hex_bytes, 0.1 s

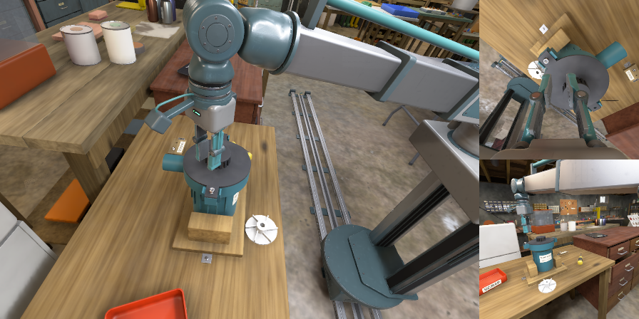R -27 311 329, 0 100 0, -73 0 68, 22. Base. Camera 607, 8 69 72, 99 -11 0

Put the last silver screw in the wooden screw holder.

8087EC8707EF7FB80EC60800800800
